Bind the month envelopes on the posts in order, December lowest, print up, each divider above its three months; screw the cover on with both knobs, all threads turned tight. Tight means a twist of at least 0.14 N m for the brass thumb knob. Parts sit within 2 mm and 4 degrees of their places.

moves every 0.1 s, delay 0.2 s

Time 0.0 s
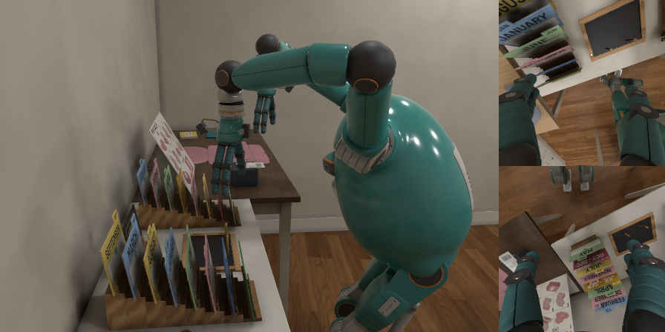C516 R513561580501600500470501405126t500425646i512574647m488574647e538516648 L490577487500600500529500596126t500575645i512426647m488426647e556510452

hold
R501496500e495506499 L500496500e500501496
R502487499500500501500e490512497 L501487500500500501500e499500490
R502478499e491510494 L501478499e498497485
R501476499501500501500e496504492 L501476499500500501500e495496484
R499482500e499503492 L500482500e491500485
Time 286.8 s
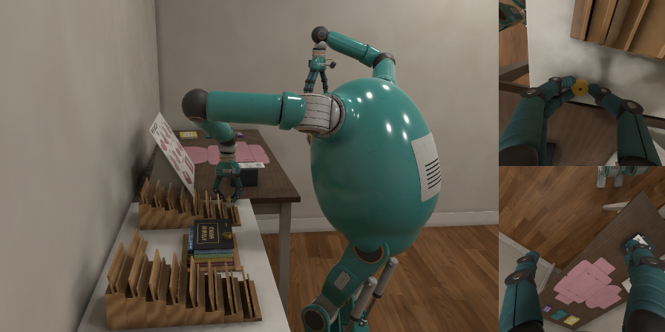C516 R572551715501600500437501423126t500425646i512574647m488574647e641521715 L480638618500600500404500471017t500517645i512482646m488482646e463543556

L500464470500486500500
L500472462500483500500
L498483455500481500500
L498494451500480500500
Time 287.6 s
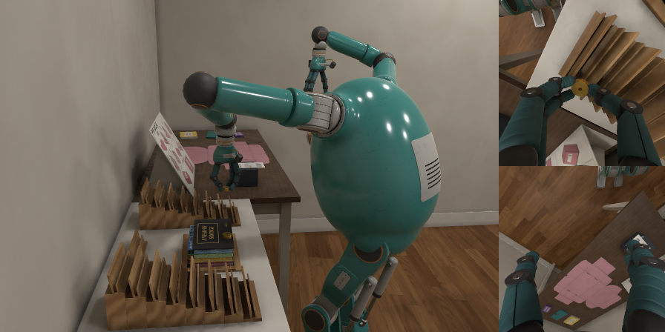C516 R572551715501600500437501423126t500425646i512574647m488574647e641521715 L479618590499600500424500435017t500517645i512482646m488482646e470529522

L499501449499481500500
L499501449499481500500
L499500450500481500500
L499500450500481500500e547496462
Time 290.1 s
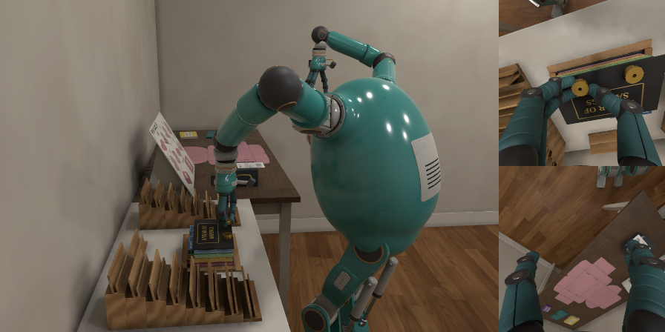C516 R572551715501600500437501423126t500425646i512574647m488574647e641521715 L484623532500600500481500402017t500517645i512482646m488482646e516523479

hold
L500502500500508500500
L500503500500518500500
L499502500500533500500e498500501
L499502500500547500500
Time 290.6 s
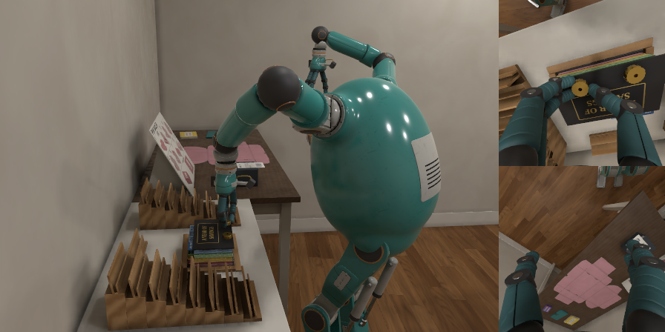C516 R572551715501600500437501423126t500425646i512574647m488574647e641521715 L484623532500600500477500403017t500517645i512482646m488482646e516523479

L499502500499554500500
L499502500499555500500e496499502
L499502500499555500500
L499502500500555501500
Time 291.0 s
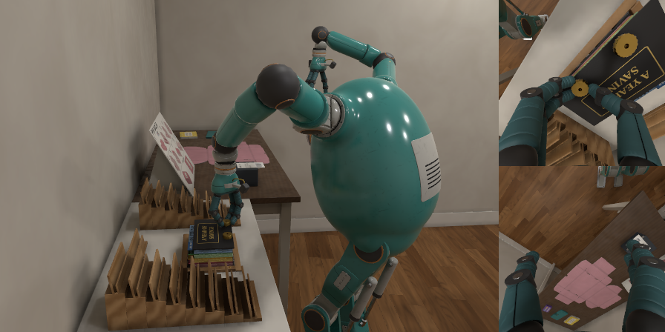C516 R572551715501600500437501423126t500425646i512574647m488574647e641521715 L484623532500600500424500434017t500517645i512483646m488482646e515521480

L500502500500556501500e498499501
L500502500499556501500
L500502500499555501500
L500502500500555500500e498499502
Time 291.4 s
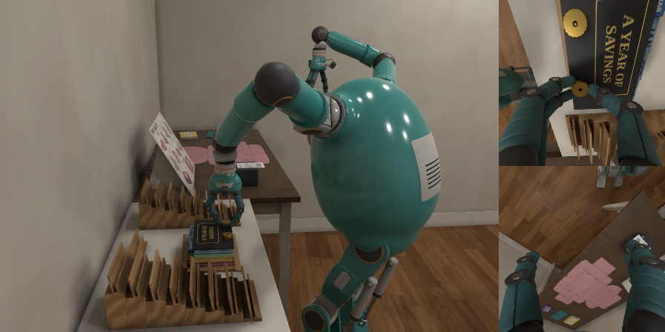C516 R572551715501600500437501423126t500425646i512574647m488574647e641521715 L484623533500600501401500511017t500517645i512483646m488483646e514521480

L500502500500555500500
L500502500500555501500
L500502500499556501500e498500501
L500502500499556501500
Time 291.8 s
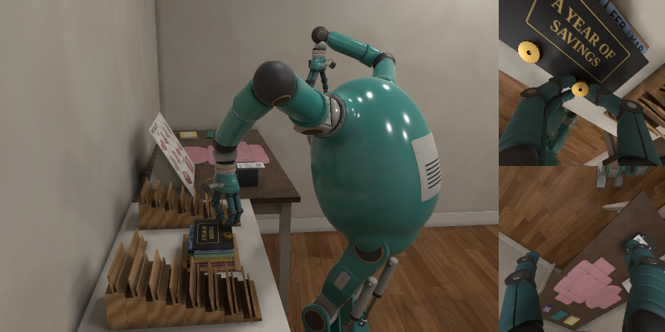C516 R572551715501600500437501423126t500425646i512574647m488574647e641521715 L484623533500600501440500580017t500517645i512483646m488483646e513520481

L500502500500555500500
L500502500500555500500e499499501
L500502500500555501500
L500502500500555501500
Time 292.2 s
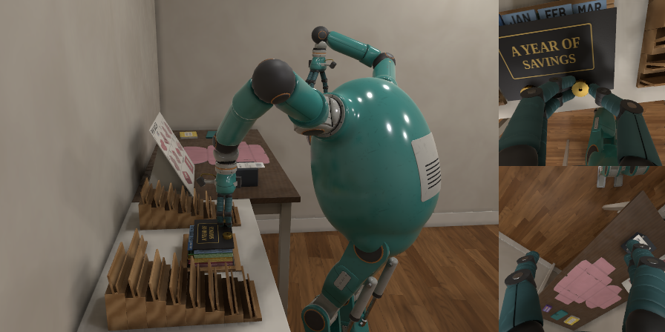C516 R572551715501600500437501423126t500425646i512574647m488574647e641521715 L484623533500600500517500598017t500517645i512483646m488483646e513519481

L500502499500556500500e498499501
L500502499500556500500
L500502499500555501500
L500502500500555501500e499499501
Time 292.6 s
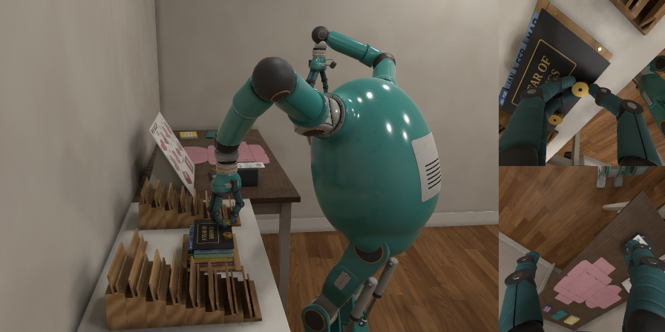C516 R572551715501600500437501423126t500425646i512574647m488574647e641521715 L485623533500600500584500554017t500517645i512483646m488483646e513518482

L499502500499555500500
L499502499499556500500
L499502499500556500500e499499501
L499502500500551500500
